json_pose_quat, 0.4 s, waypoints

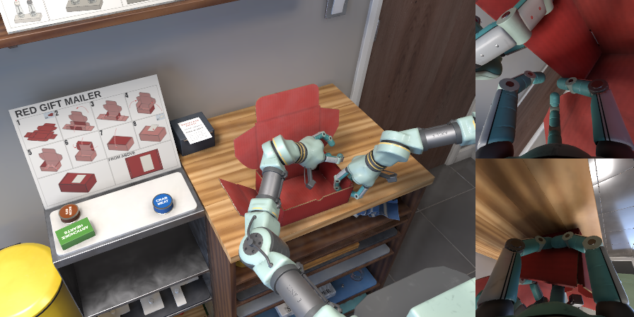R 574 -114 27, 36 26 -90, -54 84 3, 5, tips 0 -9 140, 9 -3 135, -2 13 143. L 654 -118 100, 15 -87 -47, 24 49 -84, 27, tips 0 13 140, 23 -13 146, -23 -13 146. Base. Camera -93 517 981, 66 -29 -69, -41 -91 -1
{"right": {"position": [0.574, -0.114, 0.027], "rotation": [0.215, -0.269, 0.935, 0.080], "gripper": 0.005, "thumb": [0.000, -0.009, 0.140], "index": [0.009, -0.003, 0.135], "middle": [-0.002, 0.013, 0.143]}, "left": {"position": [0.654, -0.118, 0.100], "rotation": [0.125, 0.065, 0.853, -0.502], "gripper": 0.027, "thumb": [0.000, 0.013, 0.140], "index": [0.023, -0.013, 0.146], "middle": [-0.023, -0.013, 0.146]}, "base": [0.000, 0.000, 0.000]}

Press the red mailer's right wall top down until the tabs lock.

{"right": {"position": [0.572, -0.114, 0.015], "rotation": [0.206, -0.271, 0.937, 0.081], "gripper": 0.004, "thumb": [0.000, 0.005, 0.132], "index": [0.002, 0.001, 0.133], "middle": [0.021, -0.012, 0.119]}, "left": {"position": [0.650, -0.113, 0.106], "rotation": [0.124, 0.064, 0.854, -0.502], "gripper": 0.089, "thumb": [0.000, 0.079, 0.143], "index": [0.037, -0.022, 0.146], "middle": [-0.038, -0.021, 0.146]}}
